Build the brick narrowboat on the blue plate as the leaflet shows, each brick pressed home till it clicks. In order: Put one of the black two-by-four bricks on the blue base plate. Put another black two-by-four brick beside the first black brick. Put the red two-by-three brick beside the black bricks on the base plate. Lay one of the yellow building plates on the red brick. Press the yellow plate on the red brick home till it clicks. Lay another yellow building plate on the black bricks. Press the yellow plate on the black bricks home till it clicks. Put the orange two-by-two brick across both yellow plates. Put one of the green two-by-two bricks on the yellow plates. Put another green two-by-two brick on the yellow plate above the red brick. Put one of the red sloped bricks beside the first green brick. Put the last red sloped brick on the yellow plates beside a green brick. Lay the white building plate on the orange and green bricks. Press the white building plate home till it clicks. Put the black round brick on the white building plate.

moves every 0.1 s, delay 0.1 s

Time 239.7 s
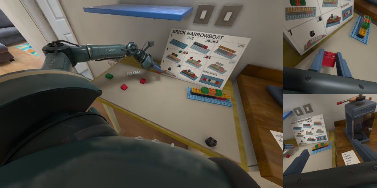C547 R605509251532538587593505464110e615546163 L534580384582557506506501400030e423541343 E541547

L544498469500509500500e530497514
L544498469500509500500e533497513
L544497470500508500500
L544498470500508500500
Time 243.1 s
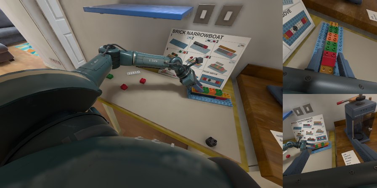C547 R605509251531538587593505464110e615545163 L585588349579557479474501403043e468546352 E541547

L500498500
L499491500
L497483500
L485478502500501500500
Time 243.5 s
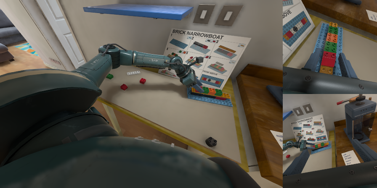C547 R605509251531538587593505464110e615545163 L585587349579557479474501403046e467545352 E541547

L471479504500502501500
L459486505500503501500
L452494506500504501500
L448499506500505501500
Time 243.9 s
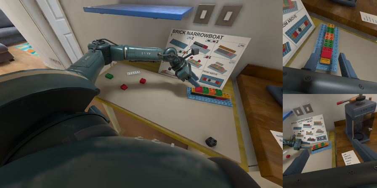C547 R605509251531538587593505464110e615545163 L573578351578558477471501404046e456542353 E541547

L448501506500505501500
L448502506500505501500
L448501506500505501500
L447502506500504501500
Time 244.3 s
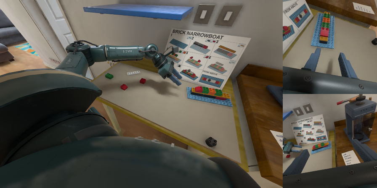C547 R605509251531538587593505464110e615545163 L551578353576559472465501406046e437543349 E541547

L448502506501504501500
L448501506501505501500
L448501506500505501500
L448501507500504501500
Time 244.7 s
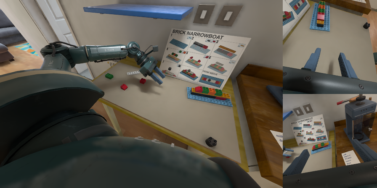C547 R605509251531538587593505464110e615545163 L528579356573561469459502409046e420541341 E541547

L448502507500504501500
L448501506500505501500
L448501506500505501500
L448502507500504501500
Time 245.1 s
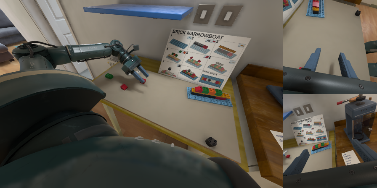C547 R605509251531538587593505464110e615545163 L505579359570562464453501411046e408538332 E541547

L449503506500504501500
L453505505501504501500
L460508505501503501500
L473514504500502501500
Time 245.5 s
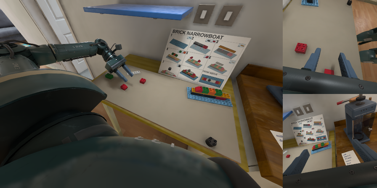C547 R605509251531538587593505464110e615545163 L482580361567563461448502414046e401535324 E541547

L487516502
L496511500500501500500
hold
hold
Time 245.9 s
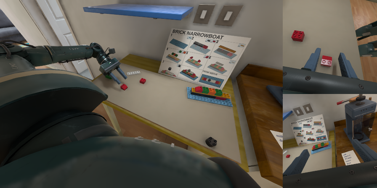C547 R605509251531538587593505464110e615545163 L475586362566563459447502416046e400534322 E541547

hold
L501507501
L501514501
L501519501
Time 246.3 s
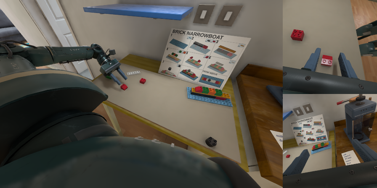C547 R605509251531538587593505464110e615545163 L475588363566563459446502416046e400534323 E541547

L500519501
L500517500
L500512500
L500506500
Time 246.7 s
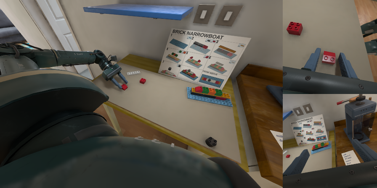C547 R605509251531538587593505464110e615545163 L475596363566563459446502416046e402536325 E541547

L500502500
hold
L500500500500499500460
L500500500500499500460
L500500500499500500460
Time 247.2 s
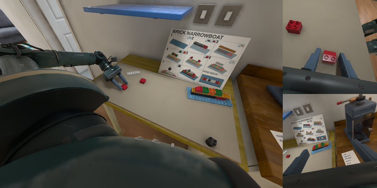C547 R605509251531538587593505464110e615545163 L475597363566563460447502415046e402536325 E541547

L500500500499500500463
L500500500500500500500
hold
hold
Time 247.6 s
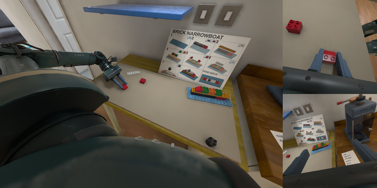C547 R605509251531538587593505464110e615545163 L475597363566563459447501415030e402536325 E541547

hold
L500487500
L503473500
L513465498500499500500
L525465497500498500500
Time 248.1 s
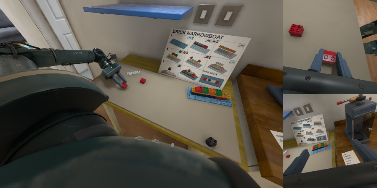C547 R605509251531538587593505464110e615545163 L476591363566563460447501415030e401535324 E541547

L538474495500497500500
L548485493500497500500
L552493491500497500500
L553496492500497500500
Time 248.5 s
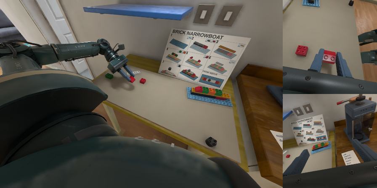C547 R605509251532538587593505464110e615545163 L491580360568563462450501413030e403536327 E541547

L553498492500497500500
L553498492500497499500
L552498492500496499500
L552497492500496500500
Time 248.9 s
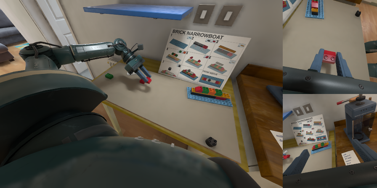C547 R605509251532538587593505464110e615545163 L514578357569563465454501411030e413540336 E541547

L553497492500497500500e534506521
L553498492500497500500e537503520
L552498492501496500500
L552498492501496500500
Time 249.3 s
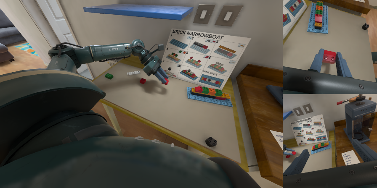C547 R605509251532538587593505464110e615545163 L538577353571563468458500409030e428544345 E541547

L552499492500497500500
L552498492500497499500
L552498492500496499500
L552498492500496500500
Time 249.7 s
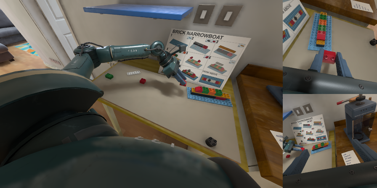C547 R605509251532538587593505464110e615545163 L561576350572563471463501407030e447545351 E541547

L552499492500497500500
L553498492501497500500e549494499
L552498493501496500500e549492496
L552498493500496500500
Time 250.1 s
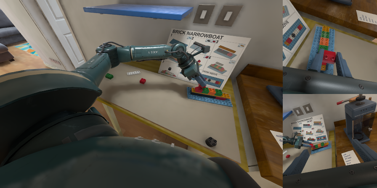C547 R605509251532538587593505464110e615545163 L584575346574563475467501406030e469544352 E541547

L552501492500497500500
L551505493500497499500
L541515495500497499500
L529523497500497500500
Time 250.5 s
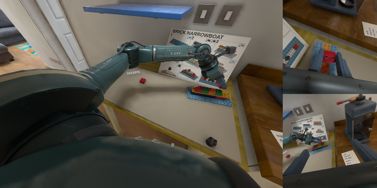C547 R605509251532538587593505464110e615545162 L607575342575562478471500404030e491543347 E541547

L514524499
L504520500501499500500
L500511501
L499504500
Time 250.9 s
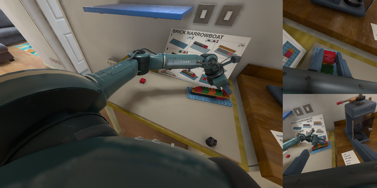C547 R605509251532538587593505464110e615545163 L615584341576562480474501403030e499548342 E541547

hold
hold
hold
hold
L498501501
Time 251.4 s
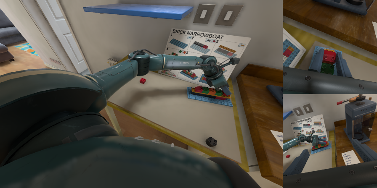C547 R605509251531538587593505464110e615545163 L615585341576563481474501403030e499548342 E541547

L497502501499500499500
L498503500
L499503500500500500500
L500503500
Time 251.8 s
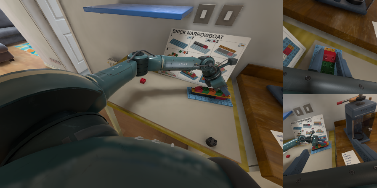C547 R605509251531538587593505464110e615545163 L614586341576562480474501403030e498549343 E541547

L500504500
L500508500500500501500
L500512500
L499519500500500502500
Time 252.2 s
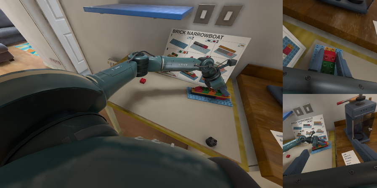C547 R605508251532538587593505464110e616545163 L614587342576562480474501403030e498550343 E541547

L499523500501500503500
L499524500
hold
hold
L499515500500500503500
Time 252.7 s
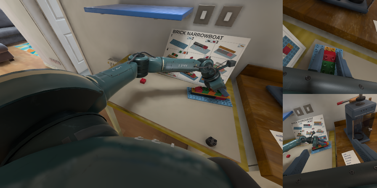C547 R605508251532537587593505464110e616545163 L614588342576561480474501403030e499550343 E541547

L500507500500500502500
L500503500500500501500
L500502500500500501516
L500501500
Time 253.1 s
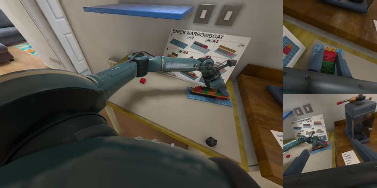C547 R605509251531538587593505464110e615545163 L614587342576562480474501403030e498550343 E541547

hold
hold
L500498500
L499491500
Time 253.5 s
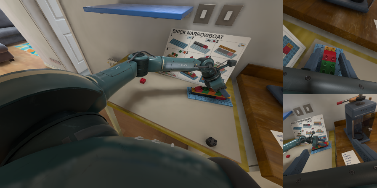C547 R605508251531538587593505464110e615545162 L614588342576562480474501403046e498550343 E541547

L497482502
L485478508500498500500
L472480515500496500500
L460487521500495500500
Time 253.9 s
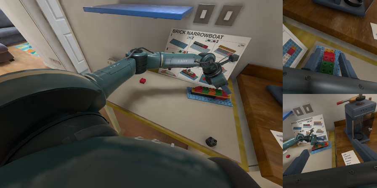C547 R605509251531538587593506464110e615545163 L611581343576562481475501403046e495546345 E541547

L454495523500495500500
L452500524499495500500
L452502524499495501500e451496508
L452502524500494501500e454495505
